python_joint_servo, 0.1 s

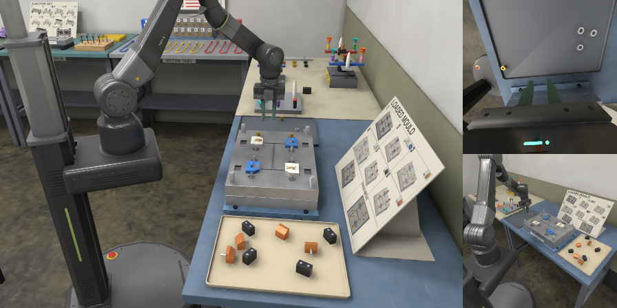R joints -9 46 82 0 52 -57, 591 18 112, -1 -1 -100, 92 -40 0, 26. Torso joints 504. Base. Camera 104 -1207 687, 23 84 -49, 96 -28 -2
arm.servo_j([-0.159, 0.806, 1.437, -0.007, 0.903, -1.000])
arm.gripper.move(0.026)
torso.move(0.504)
base.move(0.000, 0.000, 0.000)

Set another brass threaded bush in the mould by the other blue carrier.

arm.servo_j([-0.219, 0.884, 1.331, -0.002, 0.928, -0.942])
